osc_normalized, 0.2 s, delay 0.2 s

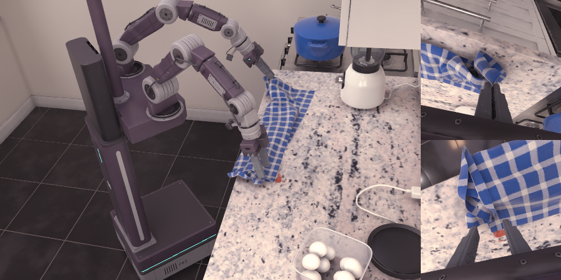R 202 -654 50, 14 -19 -97, 80 60 0, 44. L 532 -228 85, 45 -40 -80, 66 75 0, 2. Camera -449 -1647 1139, 33 71 -62, 87 -49 -10

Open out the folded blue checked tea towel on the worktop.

[0.000, 0.000, 0.000, 0.000, 0.000, 0.000, 0.20, -0.115, 0.122, -0.118, 0.039, 0.047, -0.002, 0.91]
